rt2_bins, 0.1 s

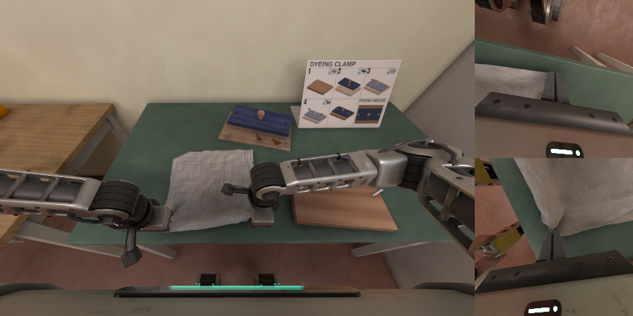R 273 -58 36, 0 0 -100, 100 0 0, 2. L 232 219 35, 0 -1 -100, 0 100 -1, 2. Base. Head 0 52. Camera 115 0 519, 62 0 -79, 0 -100 0

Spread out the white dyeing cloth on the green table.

0 127 128 122 128 128 128 248 127 128 122 128 128 128 248 128 128 128 128 128
